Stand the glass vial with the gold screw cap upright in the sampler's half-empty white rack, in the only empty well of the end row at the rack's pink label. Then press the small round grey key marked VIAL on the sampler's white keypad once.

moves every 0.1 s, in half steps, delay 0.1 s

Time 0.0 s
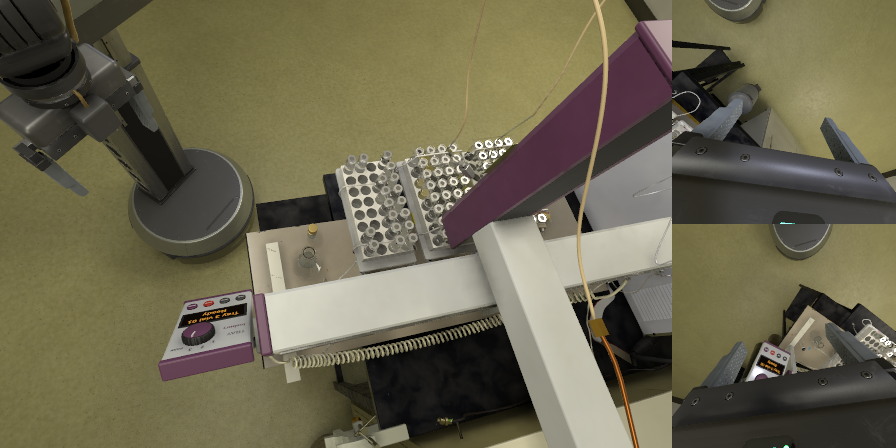C568 R440609312500600500553500584110e378536298 L553624474500600500554500584110e497545502

hold
R502502501499496498500
R505508503499488496497e499496502
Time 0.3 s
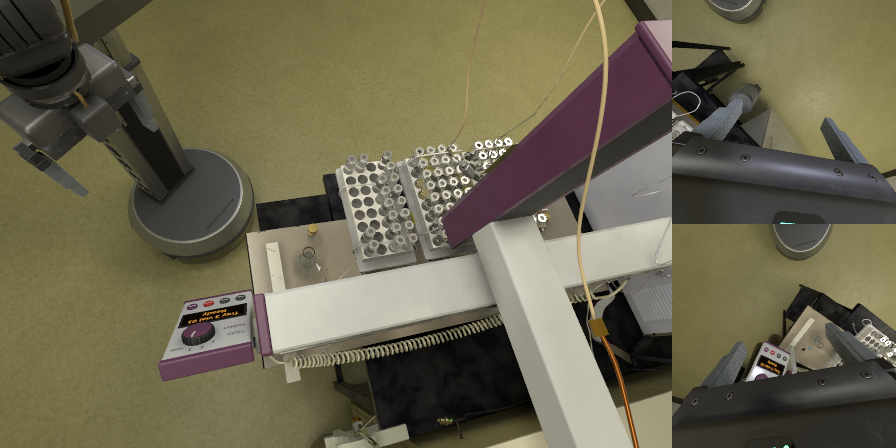C568 R440609312500600500553500585110e378536298 L553624474500600500554500584110e497545502

R512518505496474493500e498498501
R521528506495458489496e503506495
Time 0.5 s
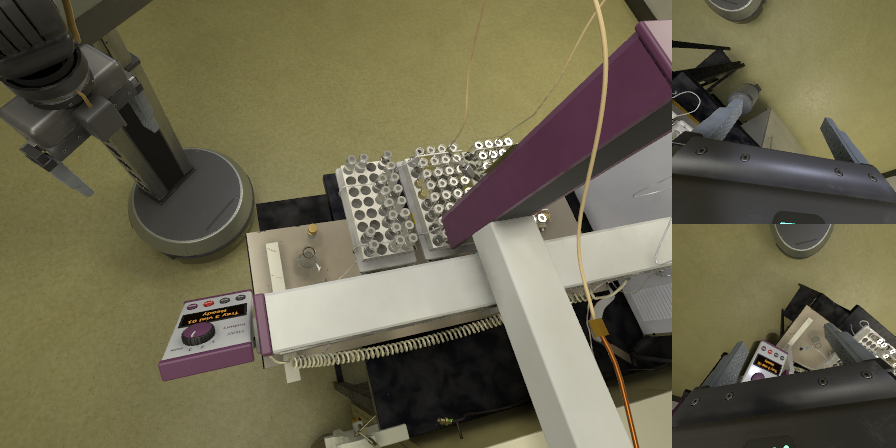C568 R440610312502600499549500587107e378535298 L553624474500600500554500584110e497545502

R530538510492442486500e507514489
R537546512487428483497
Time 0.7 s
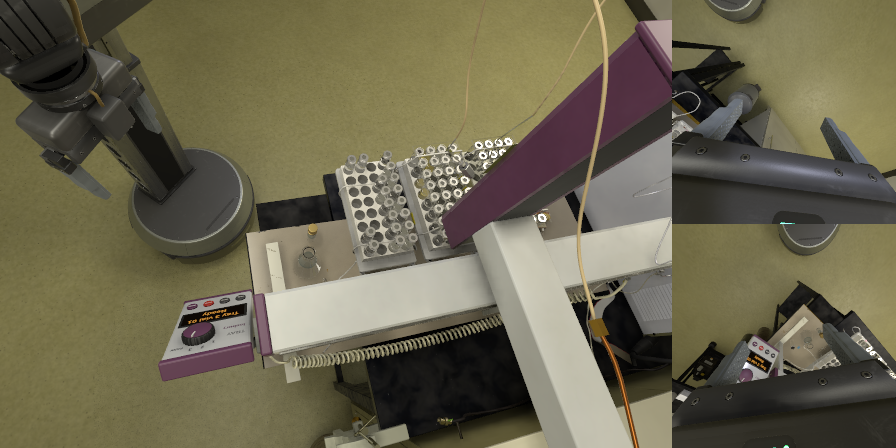C568 R443613313506600498534500594103e378536298 L553624475500600500554500584110e497545502

R540550513482422482500
R540550515480422483496
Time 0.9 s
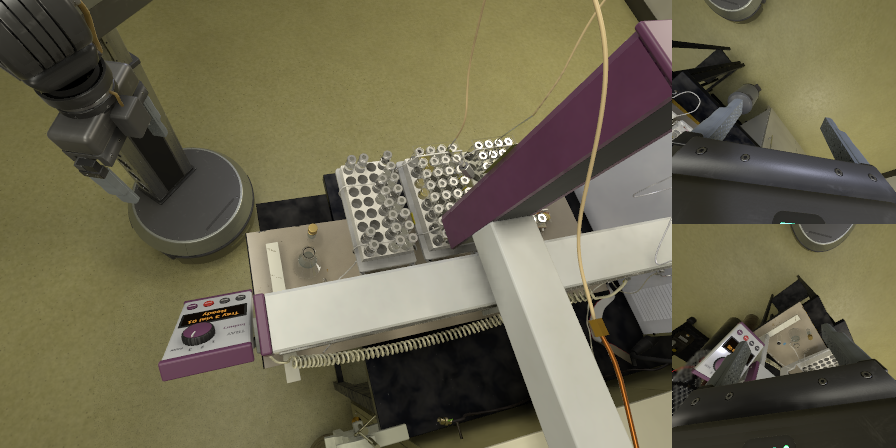C568 R447618314513599495508504600100e379537296 L553624475500600500554500584110e497545502

R540550515478422484500e523518493
R540548515474422485497
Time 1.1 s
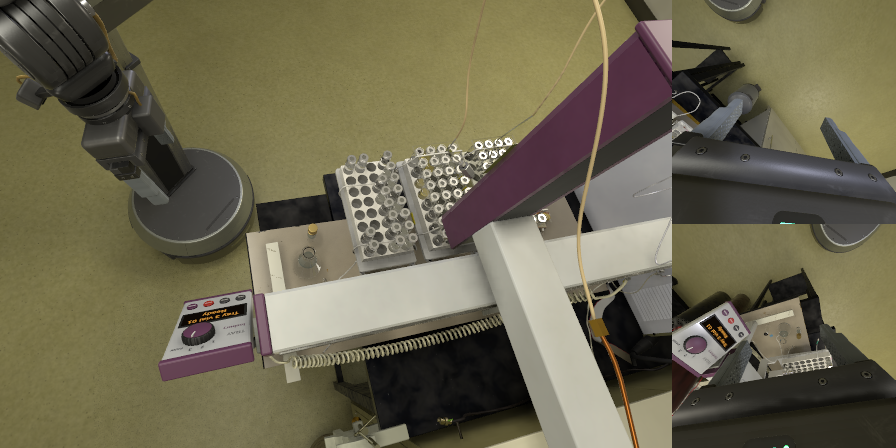C568 R451624316520598492482512598096e382540295 L553624474500600500554500584110e497545502

R540548515471424486500
R540548515469426487496
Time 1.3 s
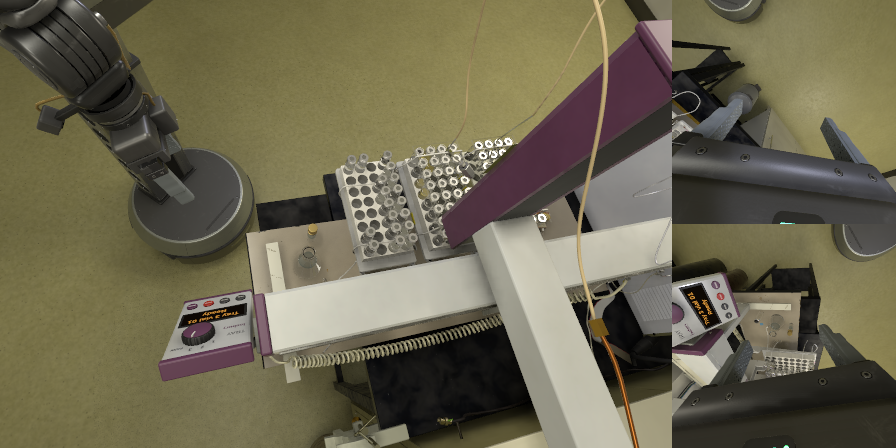C568 R455628317527596490457522588093e385541295 L553624475500600500554500584110e497545502

R540550515465424488500
R540550515463426488497e542526502
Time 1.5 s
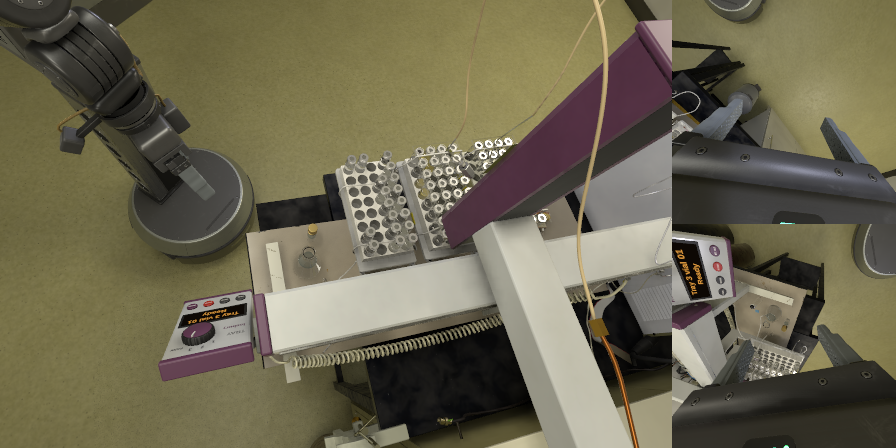C568 R459633319535593487437533570089e388544294 L553624475500600500554500584110e497545502

R540550513459428489500e548526506
R540550515457430490496e550530508
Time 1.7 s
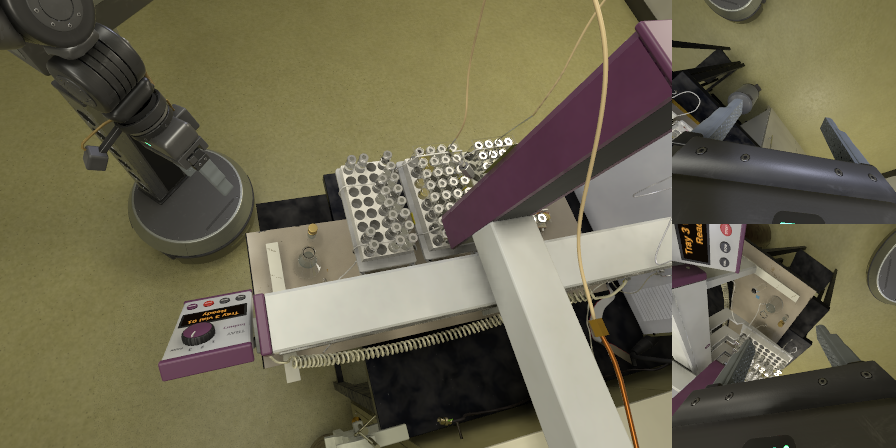C568 R463639320542590485423544547086e393547294 L553624474500600500554500584110e497545502

R540548515455432491500e553534509
R538548516451434492497
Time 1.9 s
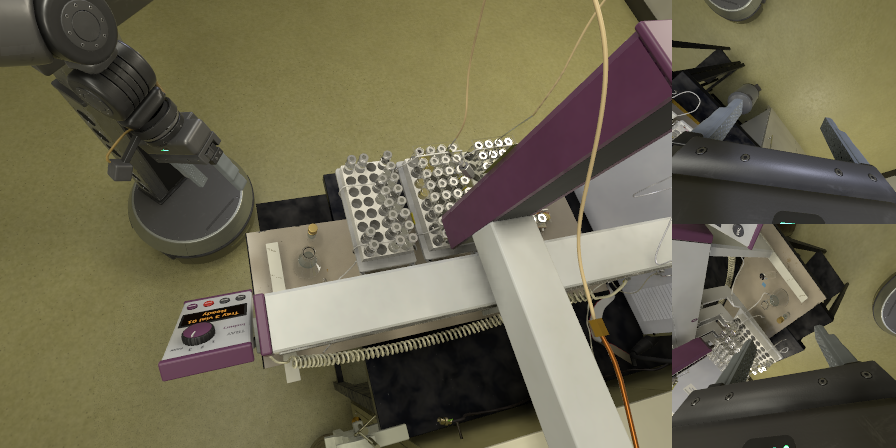C568 R467644321549586482417551520082e398550295 L553624474500600500554500584110e497545502

R538548516448434493500
R538548516446436494496
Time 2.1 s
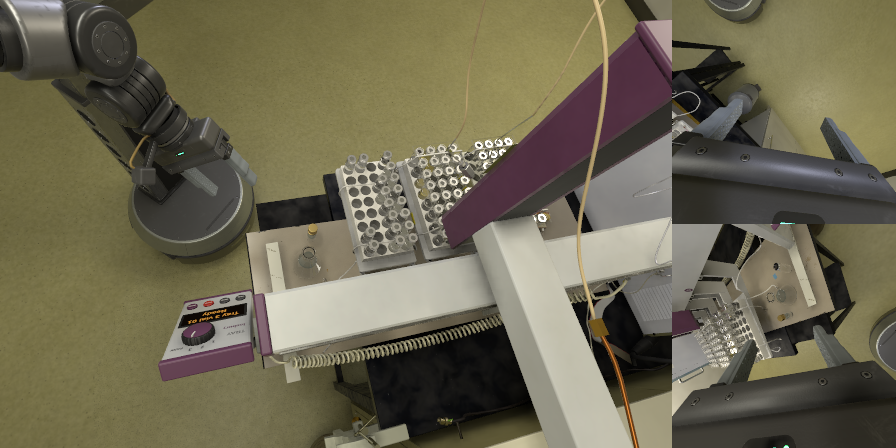C568 R471649323555581480417554491079e404553296 L553624475500600500554500584110e497545502

R540546515444438494500
R540546513442440495497e554576505
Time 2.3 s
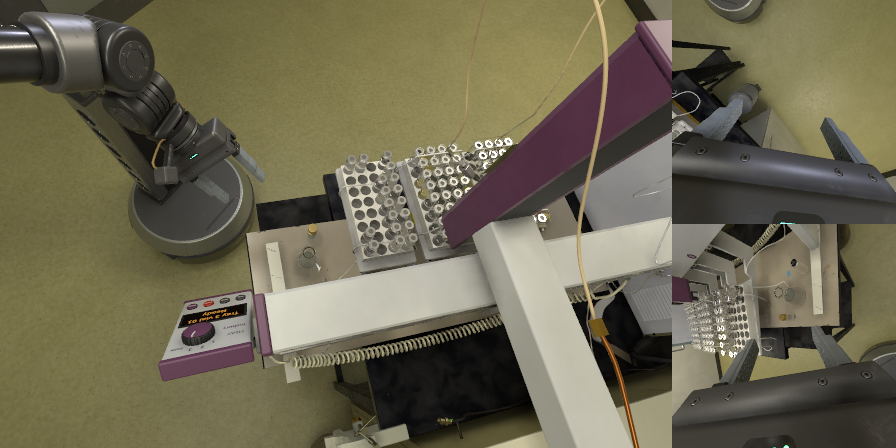C568 R475654325561576478423552463075e410558298 L553624475500600500554500584110e497545502

R540548513439444498500
R540550513439446498500
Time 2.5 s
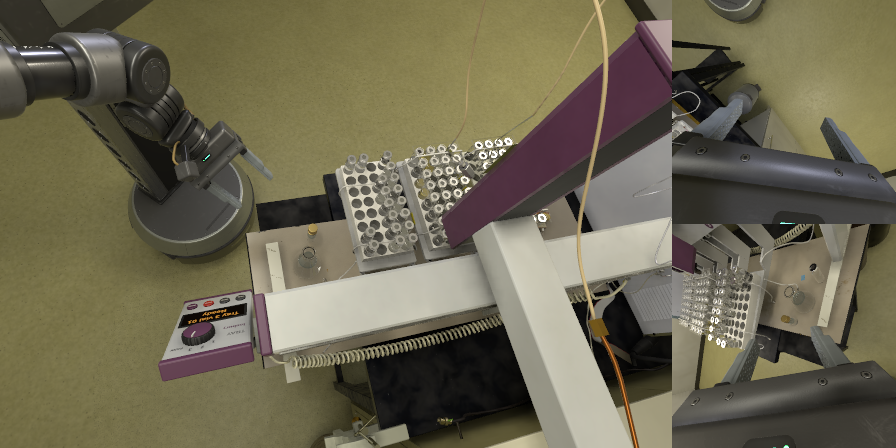C568 R479658326567570476434542438072e415565298 L553624475500600500554500584110e497545502

R541552512441452497500e540580507
R544558507447460497497e521602487
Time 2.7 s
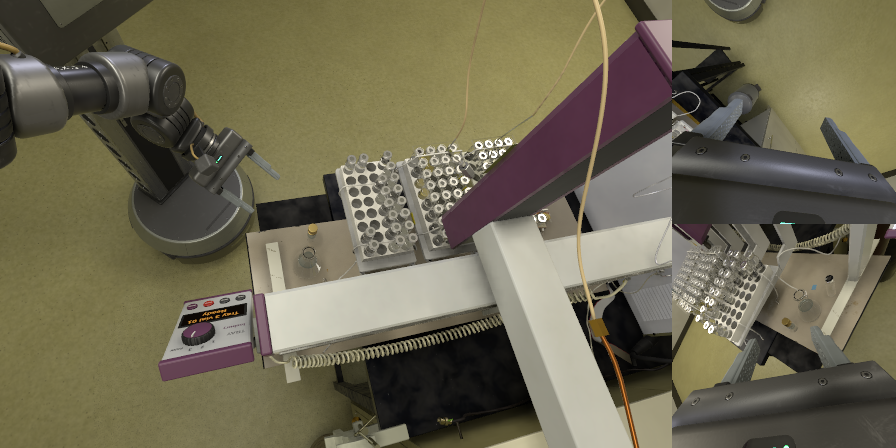C568 R484663327572565474447527420072e421572300 L553624474500600500554500584110e497545502

R546564501458470498500e509604481
R546566492470480499500e495596476
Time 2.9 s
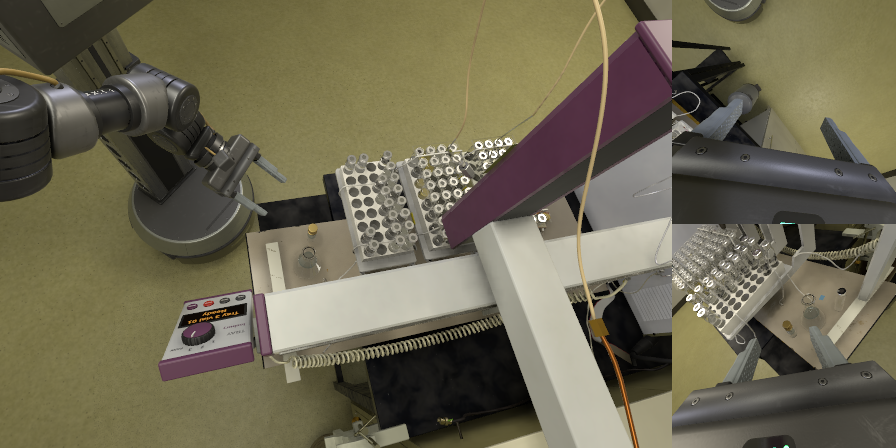C568 R488669328575560473458512410069e424582299 L553624475500600500554500584110e497545502

R547568490481486500500e492584480
R546566488489492499500e493574485
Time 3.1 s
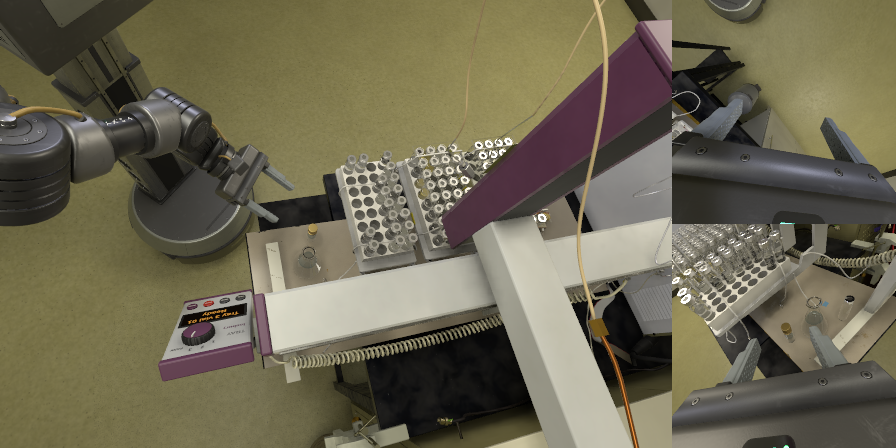C568 R493676327577557472464503407069e424592297 L553624475500600500554500584110e497545502

R538556488496494499500e490562486
R529540491499498498500e488552487
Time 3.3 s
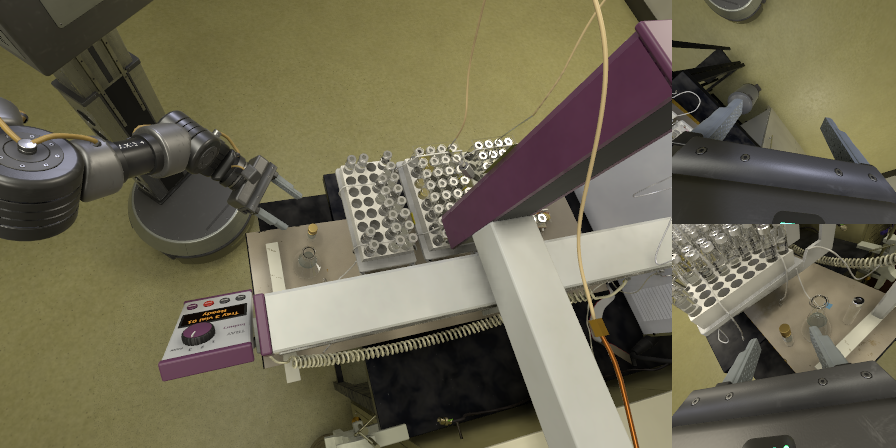C568 R498683326578556472466500406069e423599296 L553624474500600500554500584110e497545502

R517522495e490534488
R508506498e494514495
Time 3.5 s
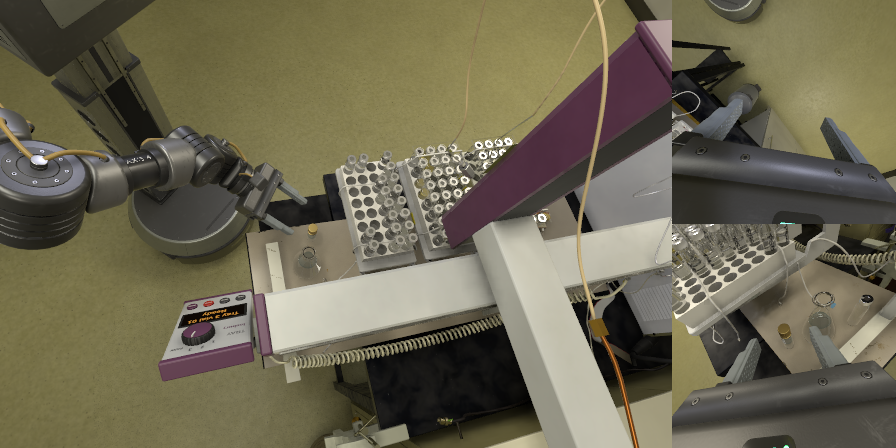C568 R500687325578556472466500406069e422605295 L553624475500600500554500584110e497545502

hold
hold
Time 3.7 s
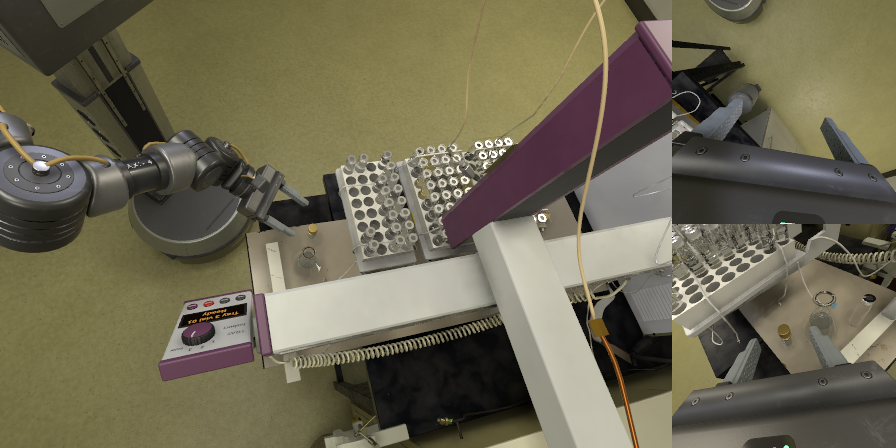C568 R501688325578556472466500406069e421607295 L553624474500600500554500584110e497545502

hold
hold
R504504499500500500495
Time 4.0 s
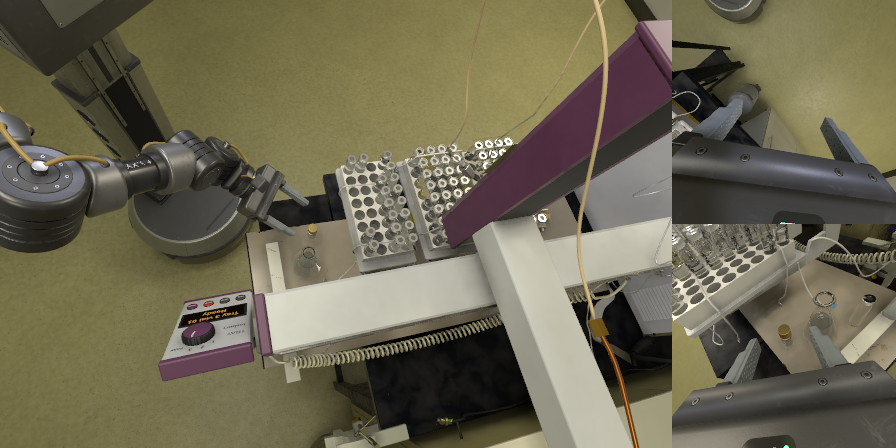C568 R501687325578556472467500406069e421607294 L553624475500600500554500584110e497545502

R511508497500500500483
R524516495
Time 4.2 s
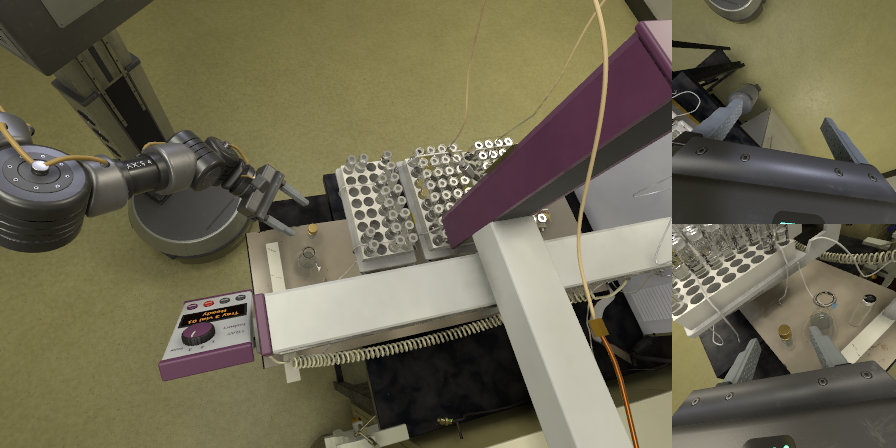C568 R501688325578556472467500406069e421607294 L553624475500600500554500584110e497545502

R533522492500500500478
R534524490 L500500500
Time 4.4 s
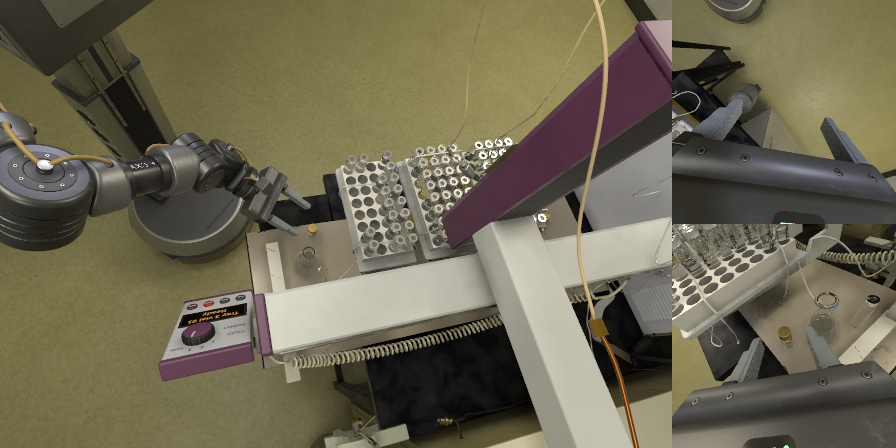C568 R503689324578556472467500406052e422608295 L553624474500600500554500584110e497545502

R533524490500500500497e507522510
R525518492e504520507
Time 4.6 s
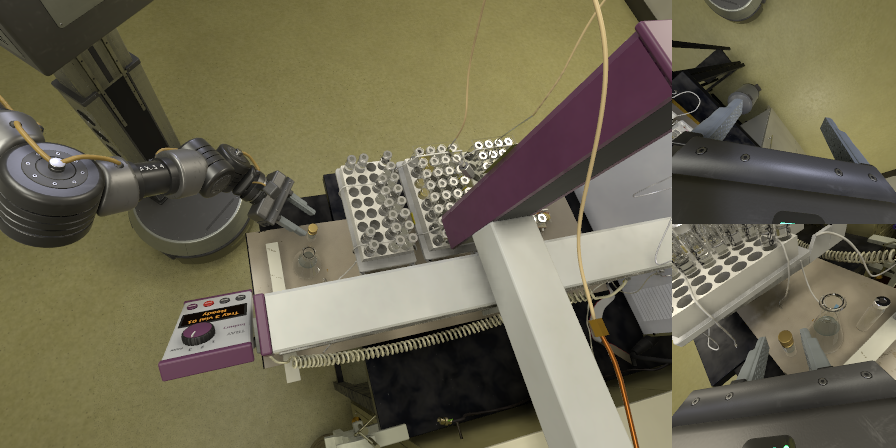C568 R507692323578556472466500406045e424610297 L553624475500600500554500584110e497545502

R517512493
hold
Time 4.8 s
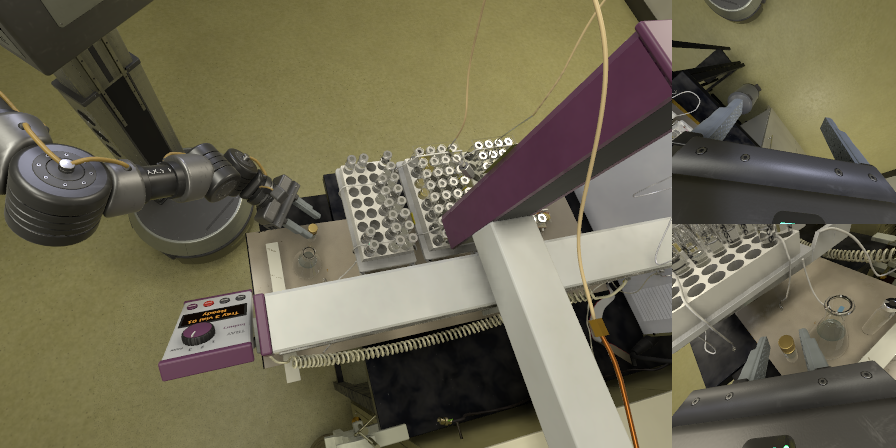C568 R510694323578556472466500406042e424612298 L553624475500600500554500584110e497545502

hold
hold
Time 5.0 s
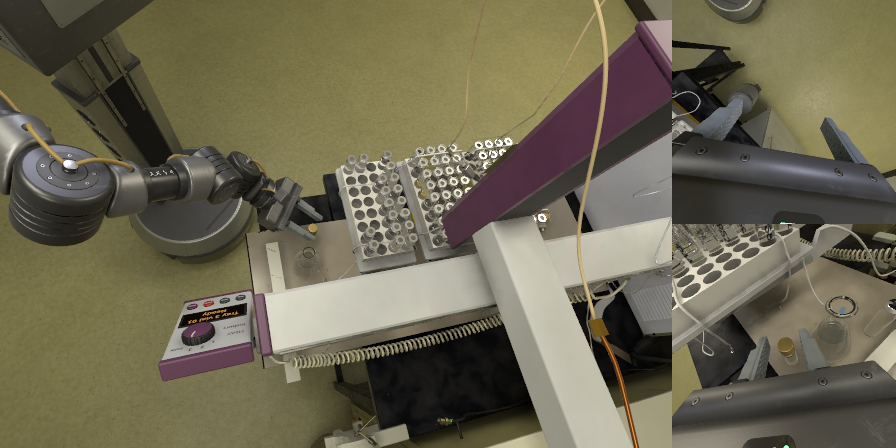C568 R511694322578556472467500406042e425612298 L553624474500600500554500584110e497545502

R500500500500500500460
R500500500500500500460
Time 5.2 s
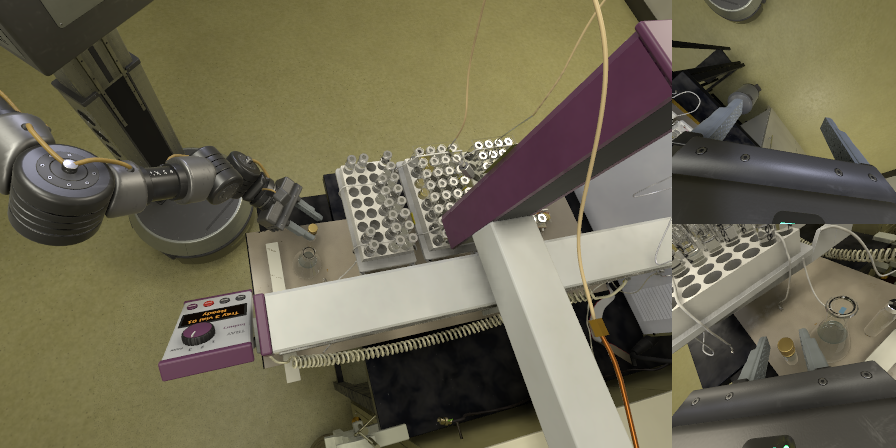C568 R511694322578556472467500406042e425612298 L553624475500600500554500584110e497545502

R500500500500500500460
R500500500500500500468
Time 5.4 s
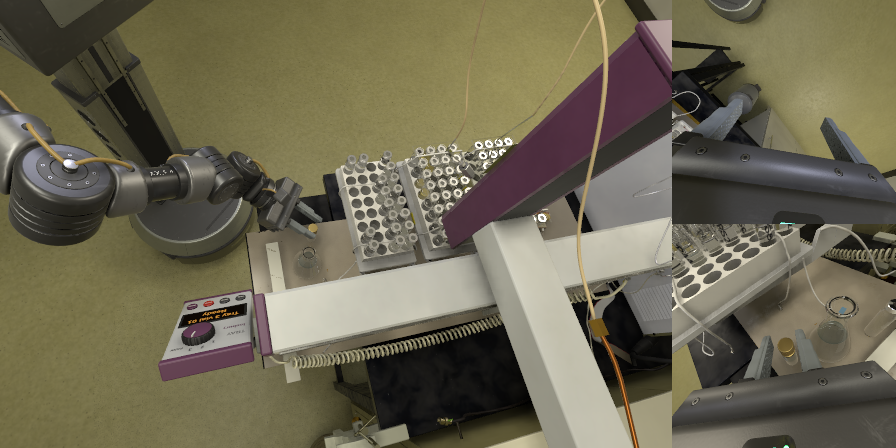C568 R511694322578556472467500406025e425612298 L553624474500600500554500584110e497545502

hold
hold
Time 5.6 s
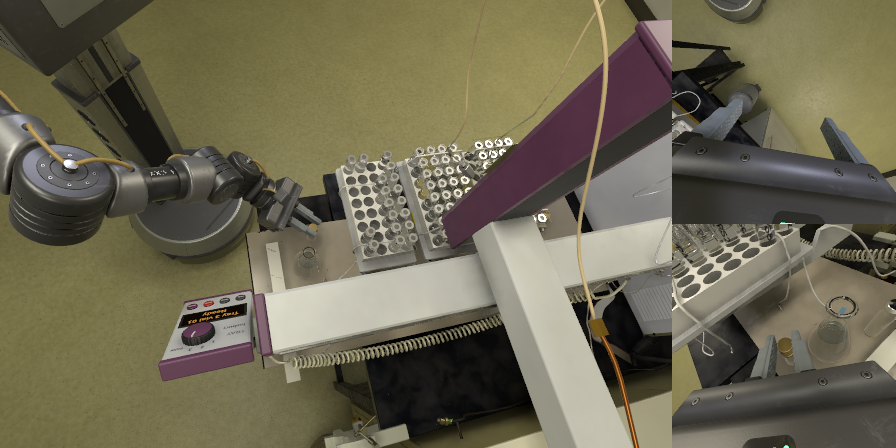C568 R511694322578556472467500406021e425612298 L553624474500600500554500584110e497545502

hold
hold
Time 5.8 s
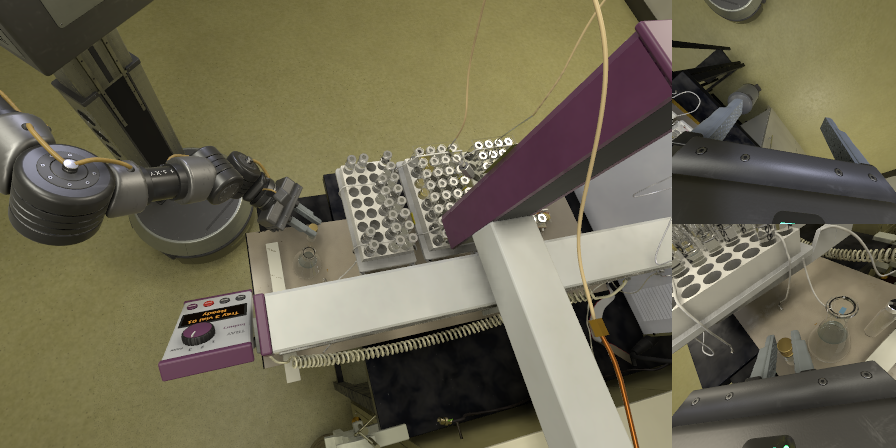C568 R511694322578556472467500406021e425613298 L553624474500600500554500584110e497545502

hold
hold
R498486501
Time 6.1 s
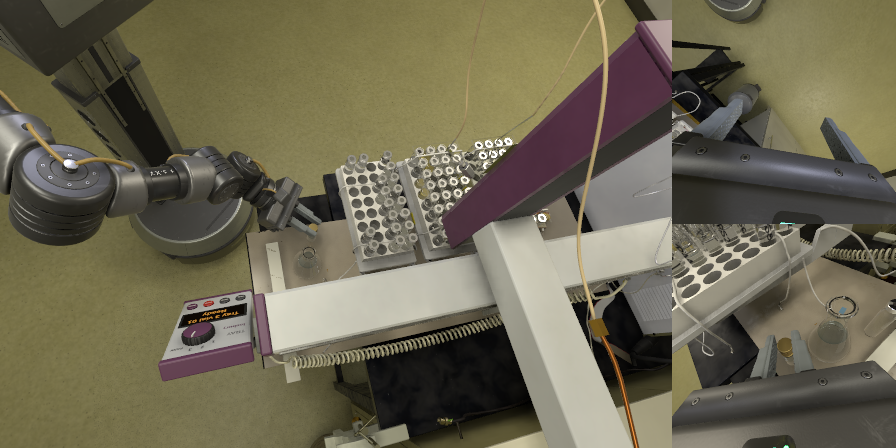C568 R511694322578556472467500406021e425613298 L553624474500600500554500584110e497545502

R498468501
R500434500500498500500
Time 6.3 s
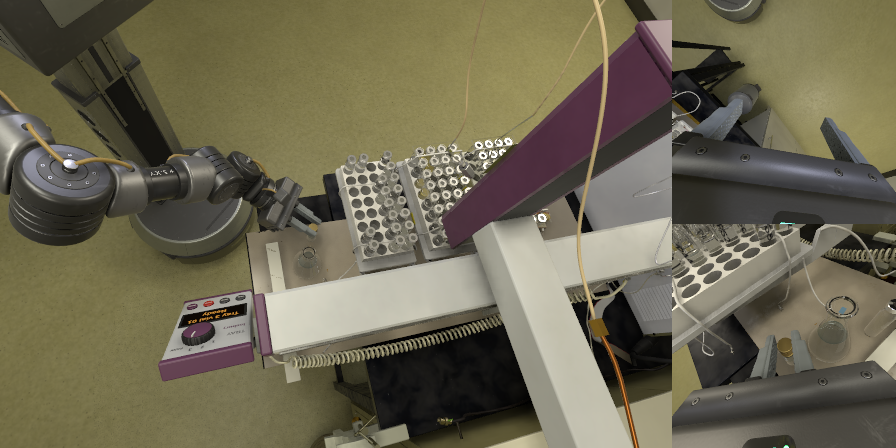C568 R511694322578556472467500406021e425612298 L553624474500600500554500584110e497545502

R500410500500494500500
R502386499500488500500
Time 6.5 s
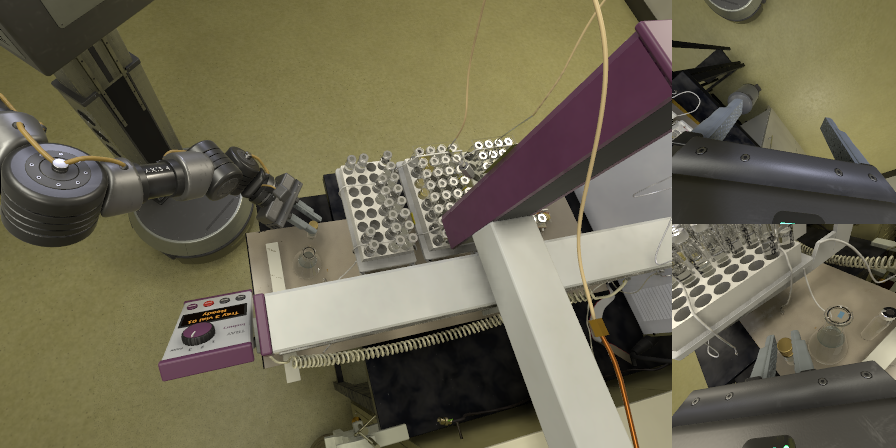C568 R511688322578556473467500406021e424609297 L553624474500600500554500584110e497545502

R500378500500482500500e468410472
R501378502500478500500e465406475
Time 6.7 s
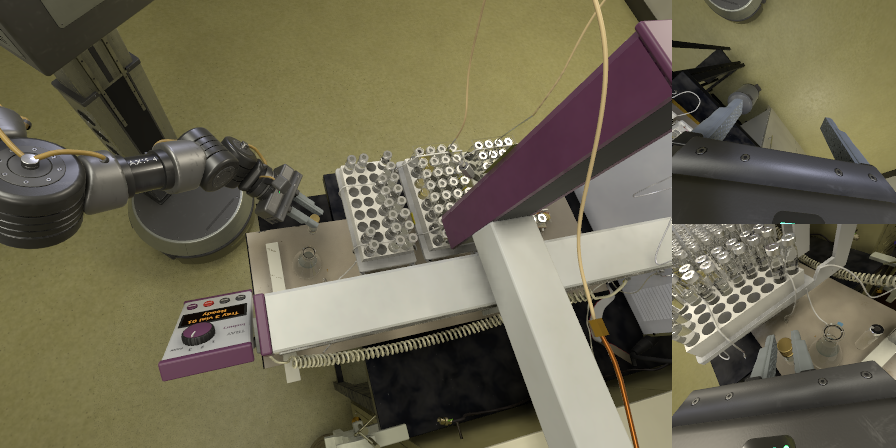C568 R511678322579556476470500404021e421602294 L553624474500600500554500584110e497545502

R499392502500476500500e464418478
R499422502500482500500
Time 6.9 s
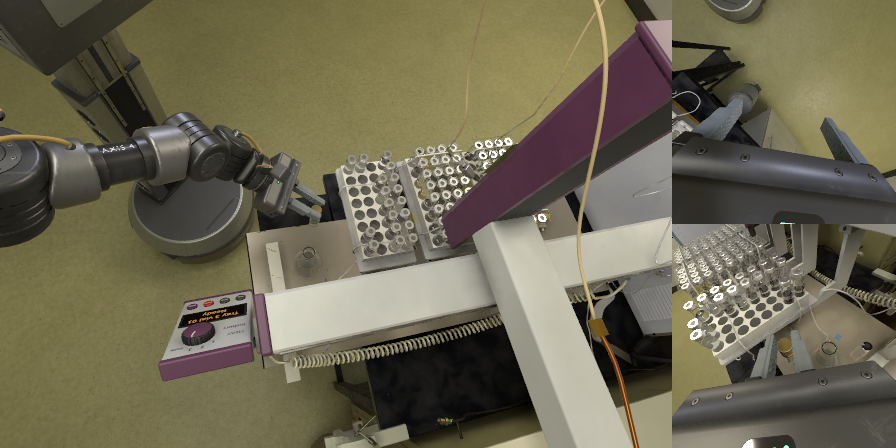C568 R511665322581556482478500403021e418592291 L553624474500600500554500584110e497545502

R501450502500488500500
R502478501
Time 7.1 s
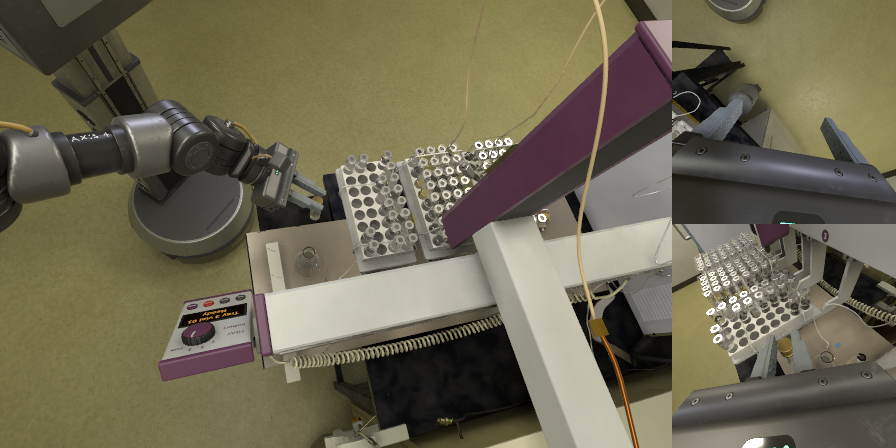C568 R511656323582556487485500401021e414586289 L553624475500600500554500584110e497545502

R502492499
hold
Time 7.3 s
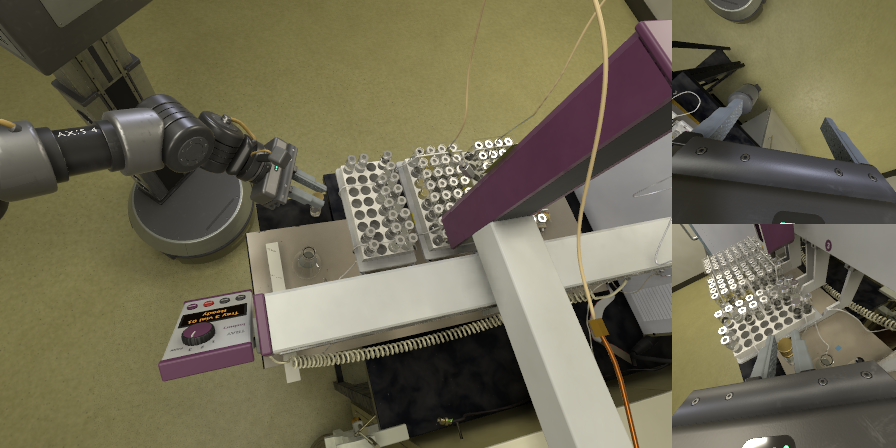C568 R511653323582556489487500401021e413584289 L553624474500600500554500584110e497545502

hold
hold
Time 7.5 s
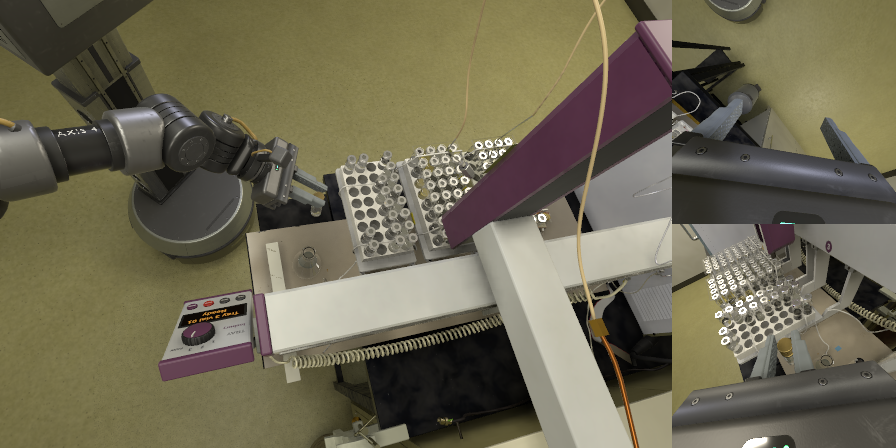C568 R511653323582556489487500401021e413584289 L553624474500600500554500584110e497545502

R503488503
R509476510
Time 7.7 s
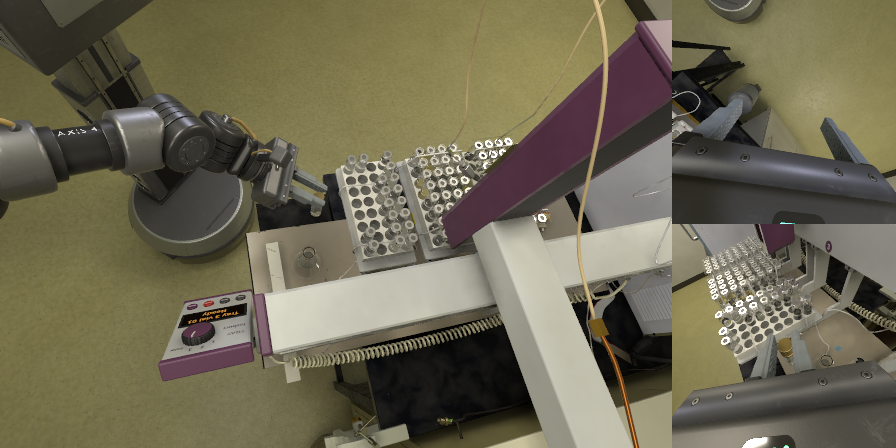C568 R511653323582556489487500401021e413584289 L553624474500600500554500584110e497545502

R522458523500498500500
R535448540
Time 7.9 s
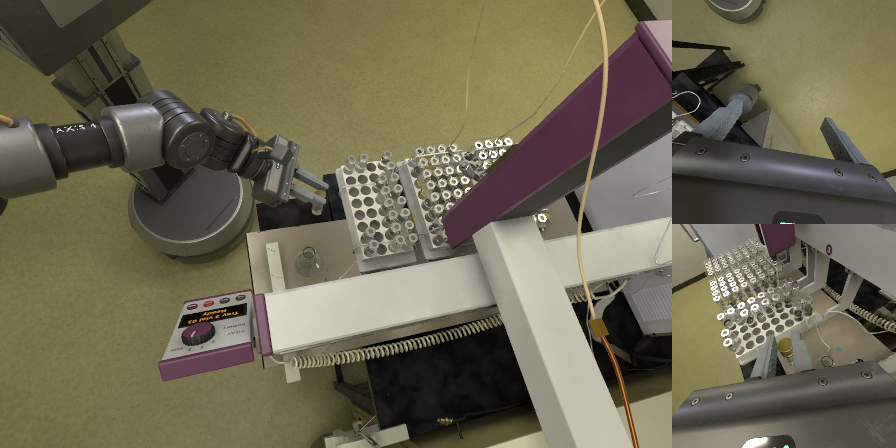C568 R511651323582556489487500401021e414583290 L553624474500600500554500584110e497545502

R554452559500494500500
R569466577500492500500
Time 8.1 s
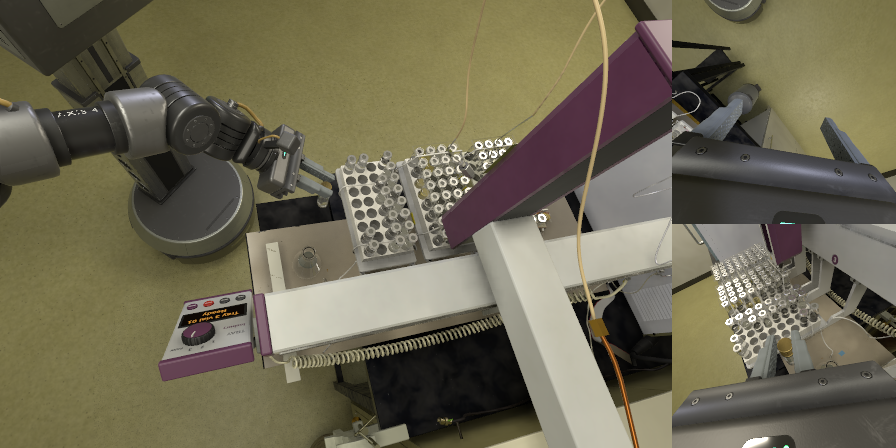C568 R515646327582556490488500401021e416580293 L553624474500600500554500584110e497545502

R581484586500490500500e568498573
R584494589500488500500e568504580
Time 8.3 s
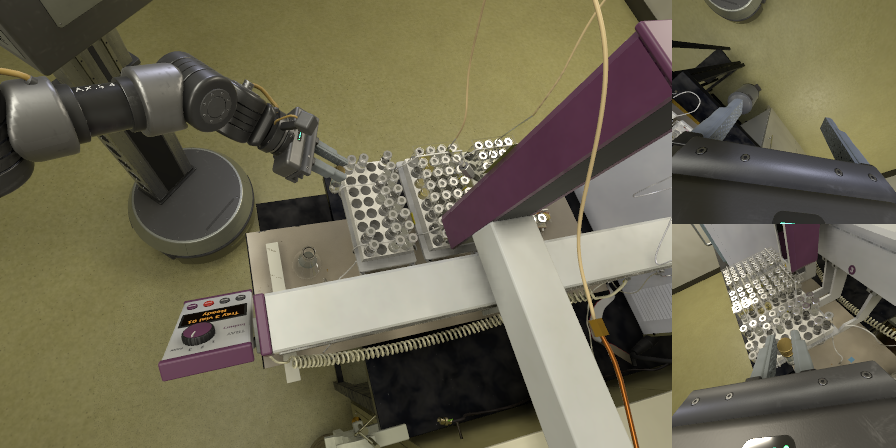C568 R521642334583556492491500400021e422578298 L553624474500600500554500584110e497545502

R581500588499488498500e562510579
R576504584499488498500
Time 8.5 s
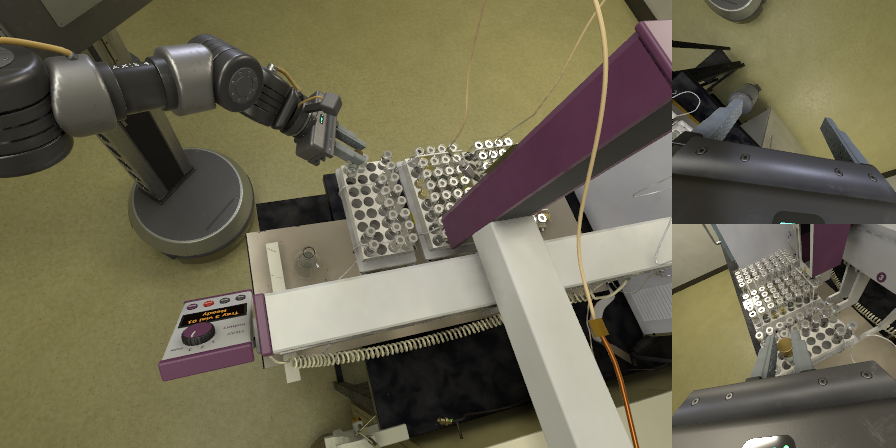C568 R530642343583556495494500400021e429578306 L553624475500600500554500584110e497545502

R555518563499492498500
R532536536500494500500
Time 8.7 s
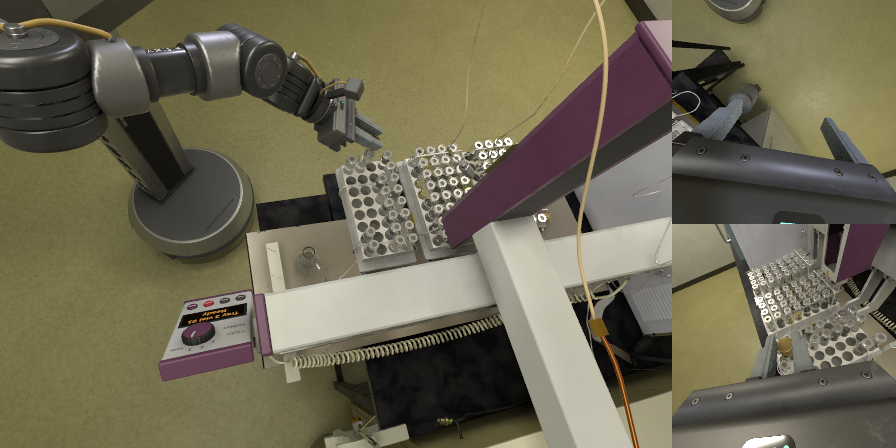C568 R538642352583556499499500400021e435580314 L553624474500600500554500584110e497545502

R512554513
R502564499
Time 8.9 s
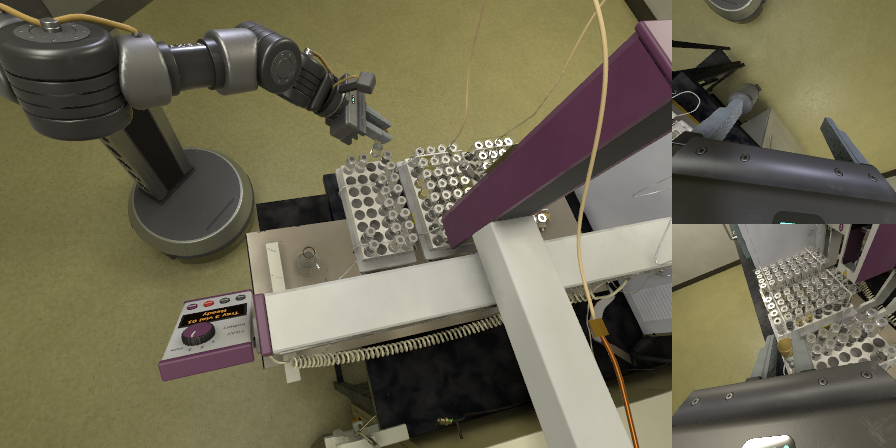C568 R542645356583556500501500400021e438583319 L553624475500600500554500584110e497545502

R499556496
R498540499
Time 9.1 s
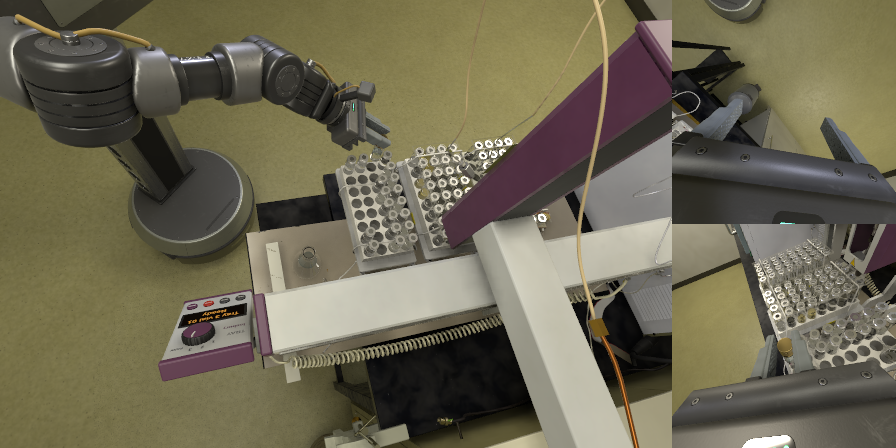C568 R543652356583556501501500400021e439588319 L553624475500600500554500584110e497545502

R498524501
R499512502
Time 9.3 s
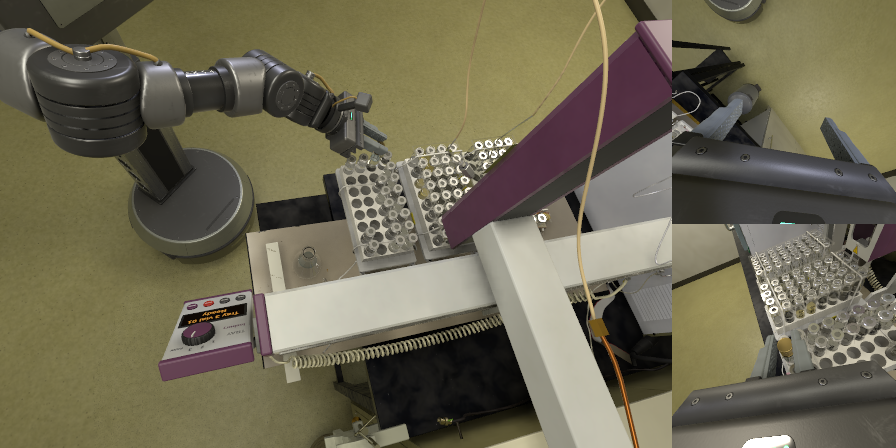C568 R542656356583556501501500400021e439591319 L553624474500600500554500584110e497545502

R499506502
R498504501
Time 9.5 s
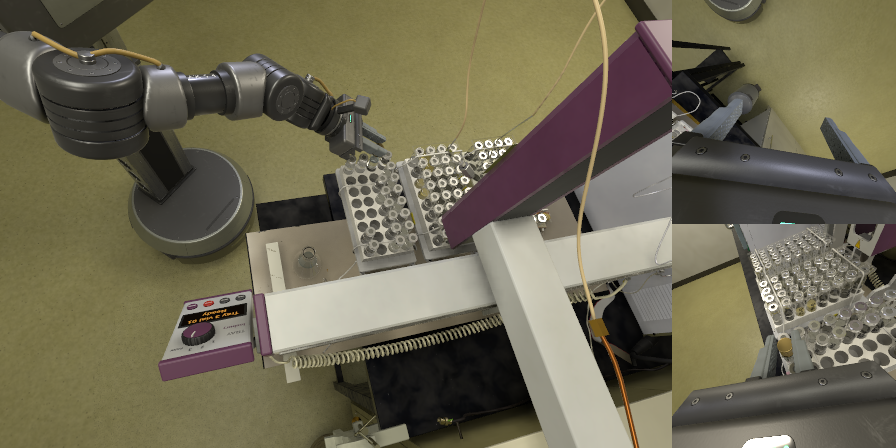C568 R542657356583556501501500400021e440592319 L553624475500600500554500584110e497545502

R499502498
hold
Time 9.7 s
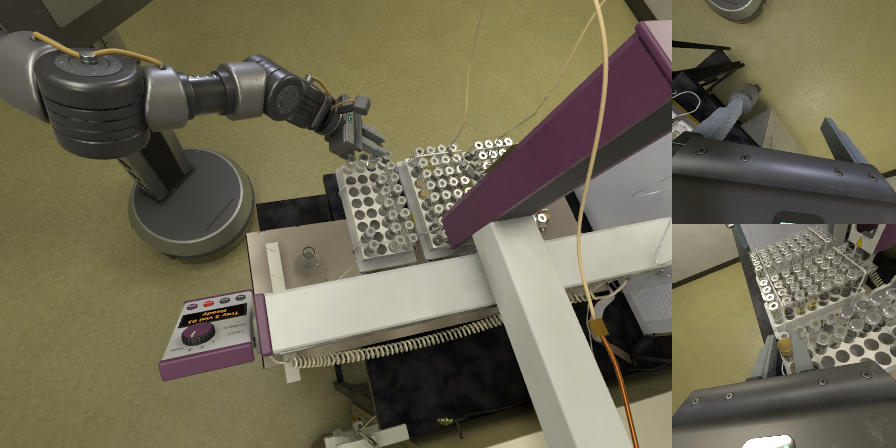C568 R542658357583556501501500400021e440592319 L553624475500600500554500584110e497545502

hold
hold
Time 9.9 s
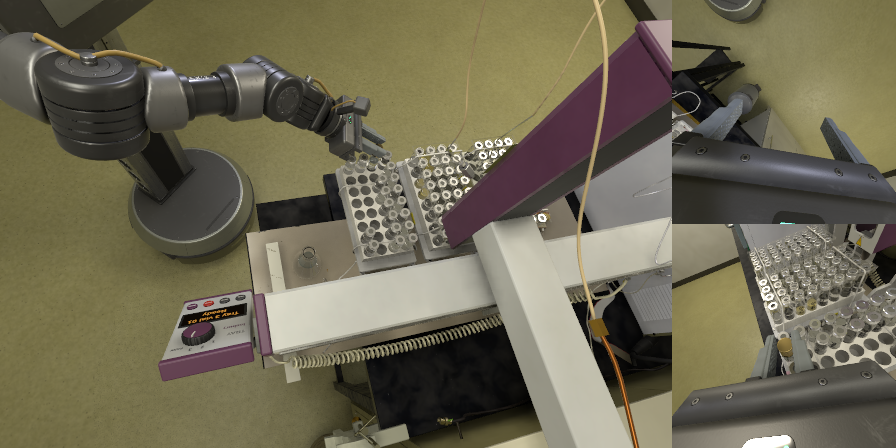C568 R542658356583556501501500400021e440592319 L553624474500600500554500584110e497545502

hold
R499502498
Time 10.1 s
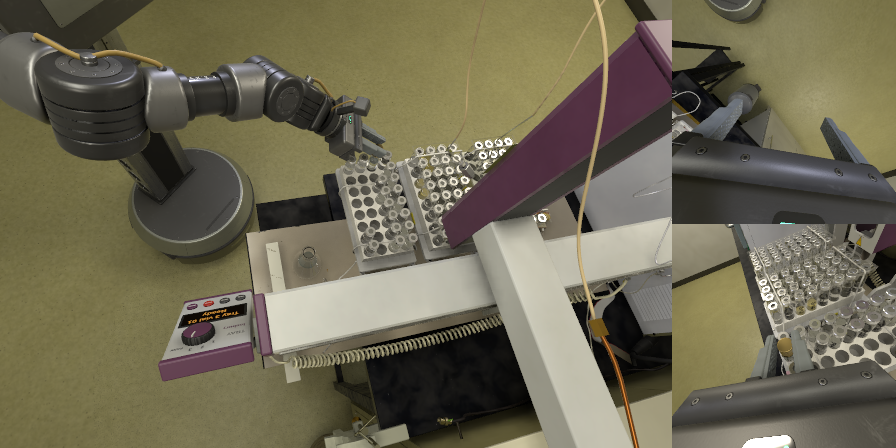C568 R542658356583556501501500400021e440592319 L553624474500600500554500584110e497545502

R501504498
R499508498
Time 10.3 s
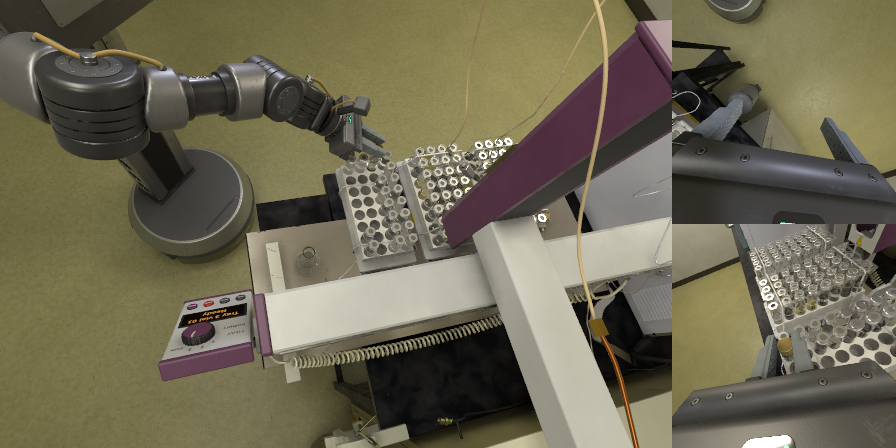C568 R542658356583556501501500400021e440593319 L553624475500600500554500584110e497545502

R500510500
R500512500
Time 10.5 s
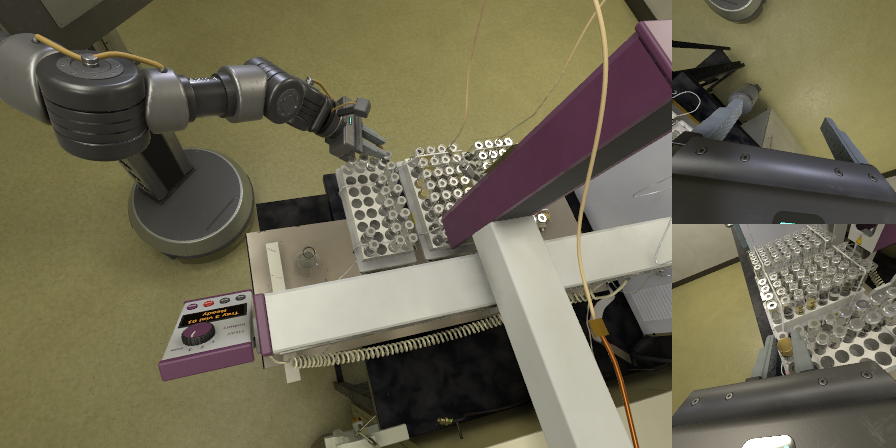C568 R543659356583556501501500400021e440593319 L553624474500600500554500584110e497545502

R500510500
hold
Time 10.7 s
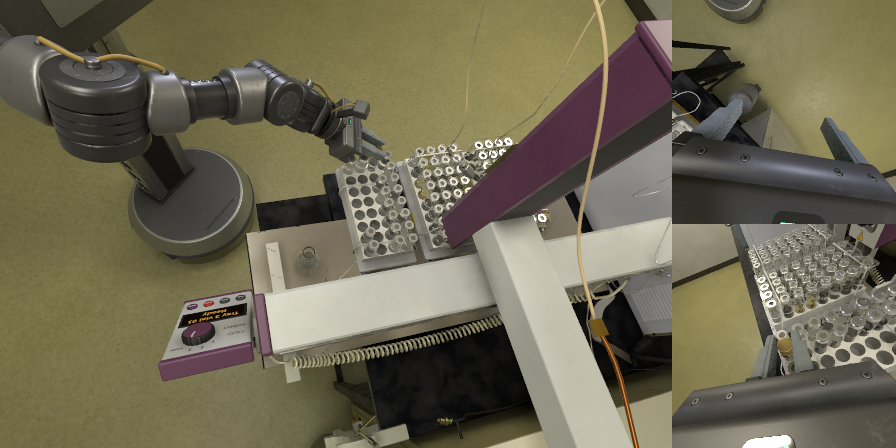C568 R543660356583556501501500400021e440594319 L553624474500600500554500584110e497545502

R498502501
hold
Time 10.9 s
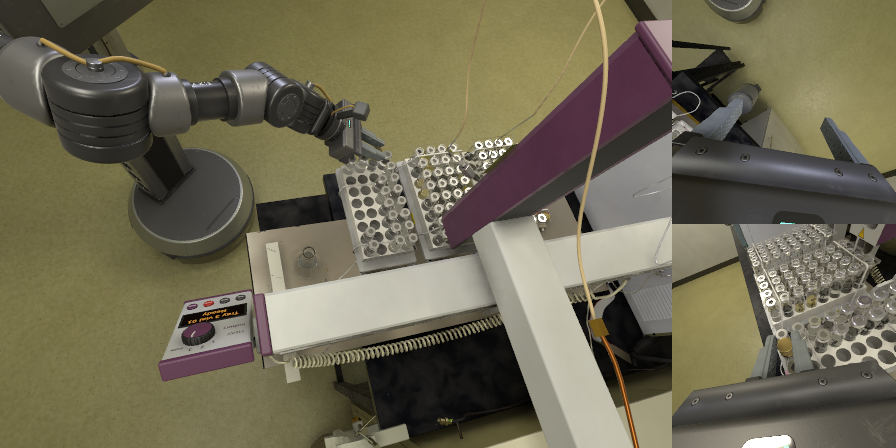C568 R543661356583556501501500400021e440595319 L553624475500600500554500584110e497545502

hold
hold
